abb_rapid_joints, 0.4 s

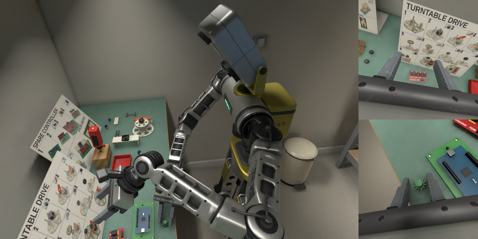R joints 45 -7 -78 72 -141 45 5, 398 252 27, 23 68 -69, 94 -33 -1, 34. L joints 92 70 -77 108 -119 68 46, 556 356 327, 75 7 -66, 10 -100 0, 66. Torso joints 483. Base. Camera 330 731 902, -3 -79 -61, -100 8 -6
T_ROB_R: MoveAbsJ [45.0,-7.4,-78.0,72.4,-141.1,44.7,5.4], vmax, fine, tool0;
T_ROB_R: g_MoveTo 34.0;
T_ROB_L: MoveAbsJ [91.6,70.5,-76.9,107.7,-119.0,68.0,45.9], vmax, fine, tool0;
T_ROB_L: g_MoveTo 65.9;
Set_torso [483.1];
Set_base [0.0,0.0,0.0];

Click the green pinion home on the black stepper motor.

T_ROB_R: MoveAbsJ [45.0,-7.5,-78.0,72.3,-141.1,44.7,5.3], vmax, fine, tool0;
T_ROB_R: g_MoveTo 0.0;
